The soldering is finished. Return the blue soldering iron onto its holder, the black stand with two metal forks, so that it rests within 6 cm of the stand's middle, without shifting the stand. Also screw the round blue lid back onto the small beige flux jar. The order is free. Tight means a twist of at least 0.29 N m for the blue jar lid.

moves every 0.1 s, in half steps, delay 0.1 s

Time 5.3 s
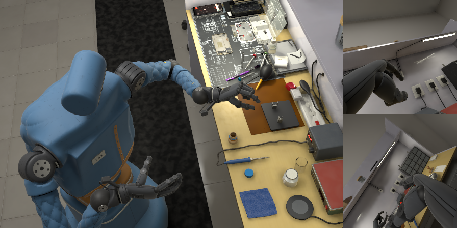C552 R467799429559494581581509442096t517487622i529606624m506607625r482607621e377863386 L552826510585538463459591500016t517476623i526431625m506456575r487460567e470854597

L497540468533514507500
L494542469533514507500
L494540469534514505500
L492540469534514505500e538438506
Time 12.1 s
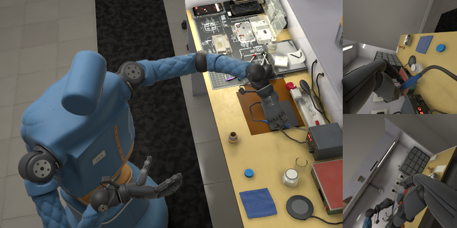C552 R467799429559494580581509442096t517487622i529606624m506607625r482607621e377863386 L579834496558581489509506599000t512465623i524444625m506455563r487458557e506824573

L522512546513534489500
L515518550511534489500t510477491i498525487r500499499
L510524553513534489500t509484495i498518492
L506528554513534491500t509489497i499513495
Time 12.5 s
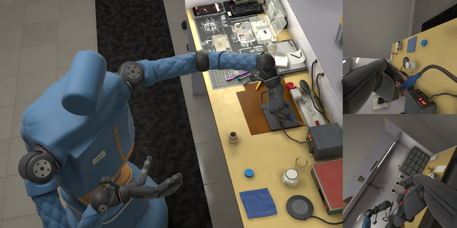C552 R467799429559494580581509442096t517487622i529606624m506607625r482607621e377863386 L582837506560578482535495594000t513466623i524444625m506455563r486457556e505823574

L505528555513534491500t508487496i499515494
L505528555513534489500t506483494i498518492
L505528555513534491500t501487496i499512495
L505530555513534491500t500488496i499510495
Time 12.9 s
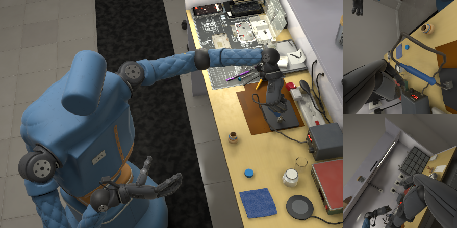C552 R467799429559494580581509442096t517487622i529606624m506607625r482607621e377863386 L583842518560576473557484581000t518461622i524451623m506455563r486457556e505822575

L504530553513534491500t498504502i500496503m500501511r500503511
L503530549513534491500t499501502i500499502m500501512
L504530545513534491500t500500502m500501510
L504534545513534491500t500496500
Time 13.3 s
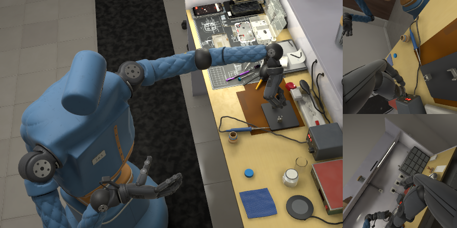C552 R467799429559494580581509442096t517487622i529606624m506607625r482607621e377863386 L583848528557574465574473562000t516462624i524449625m506456574r487460566e506821574

L500552552513532491500t501497499i500502499
L500544537508520494500t502487495i499513494m500500498r500499498
L501522517t503478490i498523488m500500497r500500497
Lt502486495i499515494r500500497
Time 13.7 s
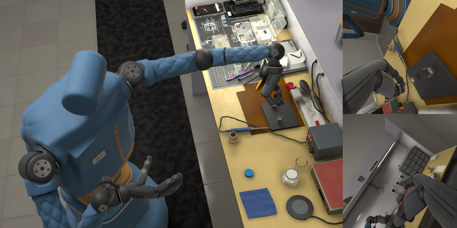C552 R467799429559494581581509442096t517487622i529606624m506607625r482607621e377863386 L583855535555574460581466548000t516459623i524450624m506456574r487460566e506822573

Lt502496499i500505499m500500497r500500497
L502504501500500500500t502500500i500500501m500500497
Lt501506501i501491502m500501503
Lt499521503i502474504m500498523
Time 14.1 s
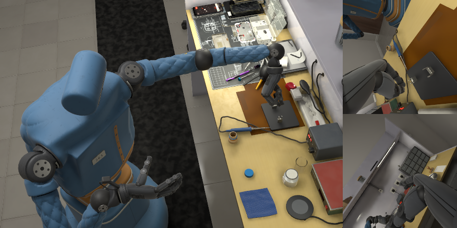C552 R467799429559494581581509442096t517487622i529606624m506607625r482607621e377863386 L583855535555574460581466548000t515462623i524450625m506457571r487460562e506822574

Lt497540501i505452501m500470548r500500502
Lt501545499i505450498m500445548r500500504
Lt502533496m500446530r500500504
Lt503518496m500466508r500500503
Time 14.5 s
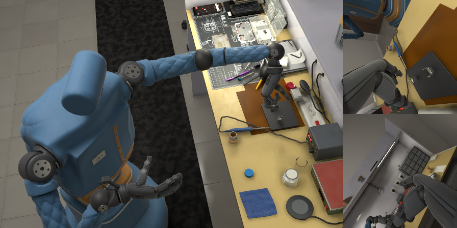C552 R467799429559494581581509442096t517487622i529606624m506607625r482607621e377863386 L583855535555574460581466548082t515505624i528401626m506412624r487460565e506822574

Lt501508498i501493498m500483500
Lt501504499m500490500
Lt500499501i500501500m500498500
L494506498500492506500t500487502i499506501m500510500
